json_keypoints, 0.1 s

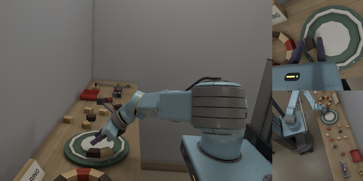R 526 48 930, 74 -7 -67, -9 -100 0, 40. Camera 426 729 1315, -3 -96 -29, -100 1 8
{"arm": {"points": [437.2, 56.0, 1010.8, 528.4, 77.5, 929.9, 522.7, 17.7, 929.9]}}

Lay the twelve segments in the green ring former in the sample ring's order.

{"arm": {"points": [428.4, 38.5, 1012.6, 521.7, 45.7, 931.8, 506.9, -12.5, 931.8]}}
